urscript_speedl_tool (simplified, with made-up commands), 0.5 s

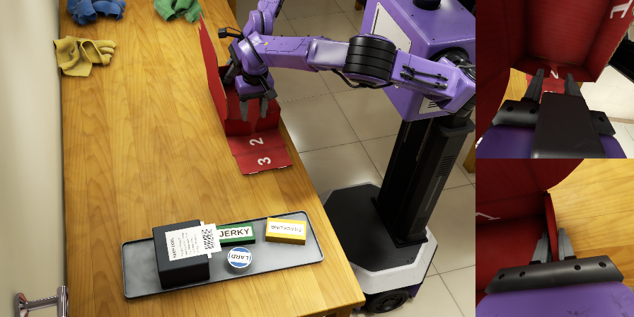R -37 996 1291, -50 86 -11, -27 -3 96, 18. L 43 946 1064, -1 100 0, 96 1 27, 44. Base. Camera 1028, 0 73 69, 100 0 0

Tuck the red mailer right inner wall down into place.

right: speedl(in_tool([0.017, 0.000, -0.028, 0.00, 0.00, 0.00]), a=5)
right: rq_move(214)
left: speedl(in_tool([0.000, 0.000, 0.000, 0.00, 0.00, 0.00]), a=5)
left: rq_move(135)
set_base([0.000, 0.000, 0.000])
